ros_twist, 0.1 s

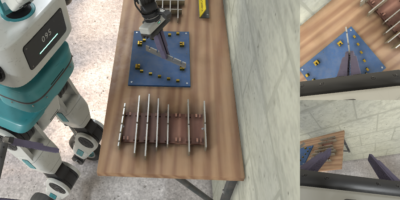R 360 -360 1076, 72 43 -55, 24 -89 -38, 128. L 415 321 915, 34 -7 -94, -18 -98 0, 5. Base. Camera 781 -628 1921, -26 56 -79, 92 40 -2

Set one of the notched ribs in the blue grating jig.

right_twist: {linear: {x: 0.000, y: 0.000, z: 0.000}, angular: {x: 0.00, y: 0.00, z: 0.00}}
right_gripper: {position: 0.128}
left_twist: {linear: {x: -0.108, y: 0.189, z: -0.005}, angular: {x: 0.08, y: 0.02, z: 0.76}}
left_gripper: {position: 0.000}
cmd_vel: {linear: {x: 0.000, y: 0.000}, angular: {z: 0.00}}
